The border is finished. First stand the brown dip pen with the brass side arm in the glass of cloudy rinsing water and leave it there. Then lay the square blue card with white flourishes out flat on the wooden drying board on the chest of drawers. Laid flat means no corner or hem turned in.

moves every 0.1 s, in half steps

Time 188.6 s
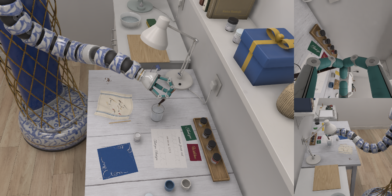C547 R548702448589526463495425434002t500493632i508503632m490507632e434705511

R498556501
R498568501
R498570501
R499562503
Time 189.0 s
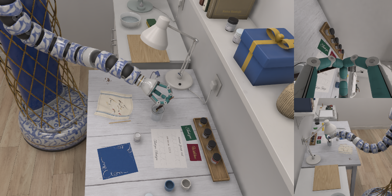C547 R548714448588531464498425433002t500493632i508503632m490507632e433707510

R499546503
R498532501
R498518501
hold
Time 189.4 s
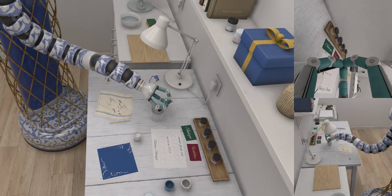C547 R548719448588530464498425433002t500493632i508503632m490507632e431711510

hold
hold
hold
hold
R499500503
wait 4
Rt500499499i498501498m501498498
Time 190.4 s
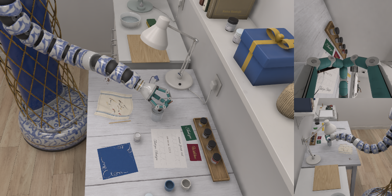C547 R548720448588531464498426433002t500493632i508503632m490507632e431711510

Rt500494500i503504499m498500500
Rt500491501i507505500m495502501
Rt500492501i507505501
R498498501
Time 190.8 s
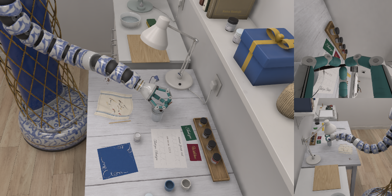C547 R548720448588531464498426433015t500484632i513507632m486508632e431711510

hold
Ri500501500
R497498504
R488492507
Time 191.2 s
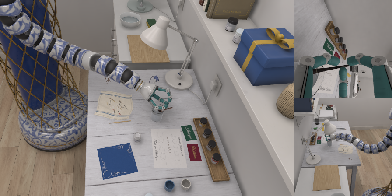C547 R548720448588531464498426433019t500483632i515509633m485509633e431711510

R474482512
R459470518
R450456521
R445442525
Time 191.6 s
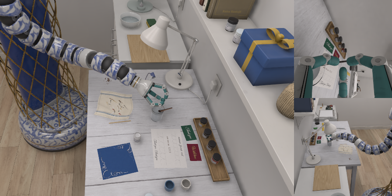C547 R542716450588531464499426433019t500483632i515509633m485509633e428711514

R444434526
R448432522
R455442518
R472462511
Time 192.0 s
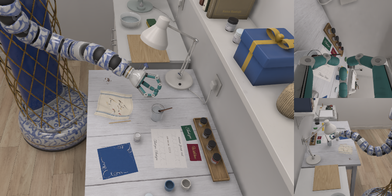C547 R533705454588531464499426433019t500483632i515509633m485509633e424707520

hold
hold
hold
hold
Rt500492506i507503506m493504506
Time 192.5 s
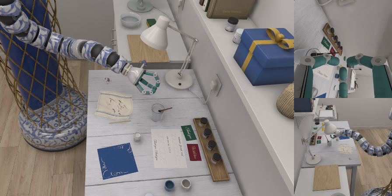C547 R531703454588531464498426433019t500483632i515509633m485509633e423706521

R499498503t500476514i524513515m476514515
Rt500455516i540523516m460523516
Rt500448508i546527507m454526507
Rt500462500i531518500m470517500
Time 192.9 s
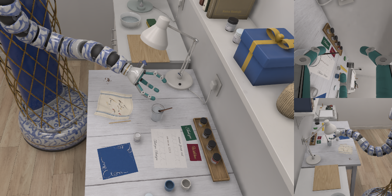C547 R531703454588531464498426433108t500438650i553531650m446531650e423706521

Rt500480496i518510496m483510496
hold
hold
R491504487513510500500t500505500i496498499m504498499
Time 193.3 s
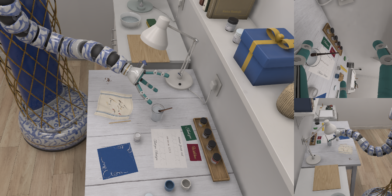C547 R531703454588531464498426433142t500418647i571541647m430541647e423706521

R483510468526520497500t500515500i490494500m510494500
R473516451541532496500i490494500m510494500
R468518442549538494500t500509500i490494500m510494500
R465518437555542493500t500505500i490495500m509494500e531442506
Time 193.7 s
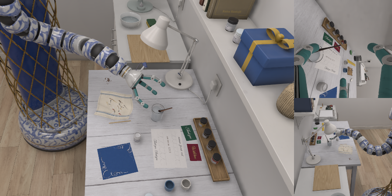C547 R528706447583537457486441421119t500433647i559534647m442534647e427699524

R464520433557542492500t500504500i490495500m510494500e527454487
R463520432557544492500t500505500i490494500m510494500e526468472
R463522432555544493500t500506500i490494500m510495500e527472462
R464520433555544493500t500508500i490494500m510494500e527478453
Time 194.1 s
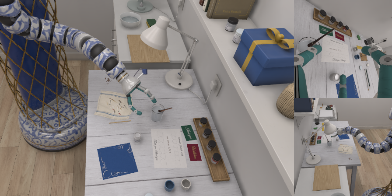C547 R521710435573548452461471412096t500439647i546527647m454526647e431692521

R461522433556542494500t500508500i490494500m510494500e526480443
R461524433558542493500t500509500i490494500m510494500e526478436
R463520432557542492500t500509500i490494500m511494500e524484423
R464520431557544492500t500508500i489494500m511494500e524480419
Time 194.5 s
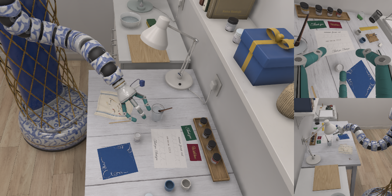C547 R514715423564561453439503421070t500451647i535520647m466519647e436689510

R463520432558542493500t500511500i495497500m505497500e521472413
R463524432558542493500t500512500i495497500m504498500
R463526432558542493500t500513500e510478401
R463526429555542493500t500503499i494497499m505497499e503490389
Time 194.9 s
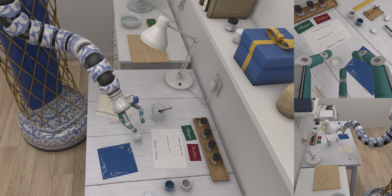C547 R508719411556574461422530445050t500465647i527516647m473516647e439685495

R462530430555542493500t500505498i491495497m509495497e497496381
R464536433555540493500t500503500i501500500m499500500e488498381
R463544436555540493500m497502501
R464550433553540492500e471508379
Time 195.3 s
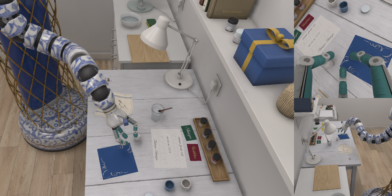C547 R502726399551582474414546478043t500469647i525514646m475514646e437684475

R465558435553538492500e460520372
R468560442546534493500e457522384
R474556453538528495500e462518405
R483542473526518497500e474512439
